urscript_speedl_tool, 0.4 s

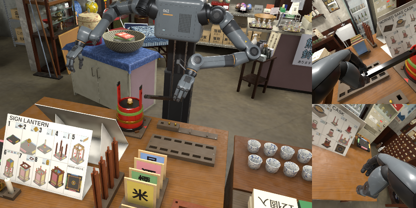R -468 661 1500, 0 100 0, -60 0 -80, 38, tips 17 19 123, 26 74 125, 6 74 124, -13 40 67. L 137 694 1224, -26 96 3, 27 4 96, 7, tips 17 -33 123, 24 -57 125, 6 -56 124, -14 -43 56. Base. Camera 938, 2 51 86, 100 -4 0

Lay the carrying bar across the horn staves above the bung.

speedl(in_tool([0.000, 0.000, 0.000, 0.00, 0.00, 0.00]), a=5) # right
rq_move(153) # right
set_thumb([0.000, 0.000, 0.000]) # right
set_index([0.000, 0.000, 0.000]) # right
set_middle([0.000, 0.000, 0.000]) # right
set_ring([0.000, 0.000, 0.000]) # right
speedl(in_tool([0.023, -0.008, 0.003, 0.02, 0.13, 0.07]), a=5) # left
rq_move(255) # left
set_thumb([-0.002, 0.000, 0.002]) # left
set_index([0.000, 0.003, -0.003]) # left
set_middle([0.000, -0.003, 0.003]) # left
set_ring([0.000, 0.000, 0.000]) # left
set_base([0.000, 0.000, 0.000])
